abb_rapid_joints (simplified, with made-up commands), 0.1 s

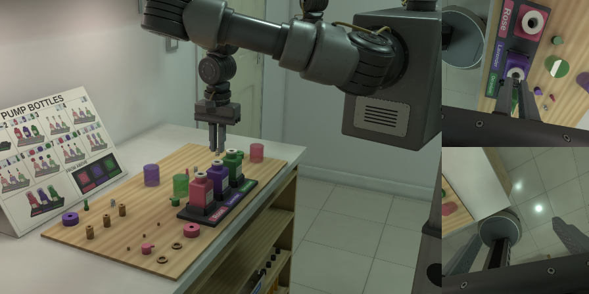R joints 130 40 -122 111 -75 27 156, 488 -312 298, 0 0 -100, 0 -100 0, 110. L joints 109 37 -115 125 -71 5 101, 435 251 163, 0 0 -100, 96 26 0, 11. Torso joints 804. Base. Camera -285 1118 595, 59 -72 -36, -77 -63 0
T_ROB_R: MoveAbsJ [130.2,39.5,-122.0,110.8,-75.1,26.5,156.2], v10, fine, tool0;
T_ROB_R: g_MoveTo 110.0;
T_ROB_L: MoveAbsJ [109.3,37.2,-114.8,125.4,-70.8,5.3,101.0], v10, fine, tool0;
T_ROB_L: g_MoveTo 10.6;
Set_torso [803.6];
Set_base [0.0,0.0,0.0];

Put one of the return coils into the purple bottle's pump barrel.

T_ROB_L: MoveAbsJ [108.1,37.1,-115.1,125.2,-70.4,4.0,100.9], v60, fine, tool0;
T_ROB_L: g_MoveTo 0.0;
